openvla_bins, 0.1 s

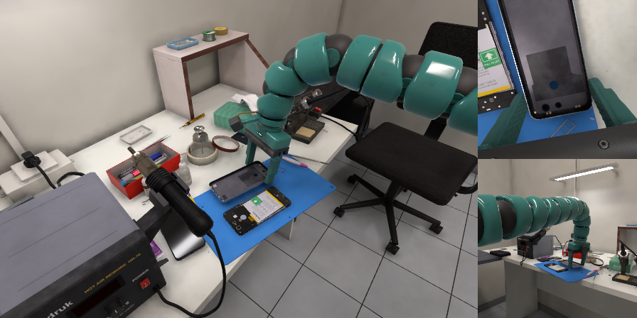R 52 26 665, -15 82 55, -55 -53 65, 74. Camera 472, -2 -77 -64

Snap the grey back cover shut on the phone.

128 123 122 137 127 118 168
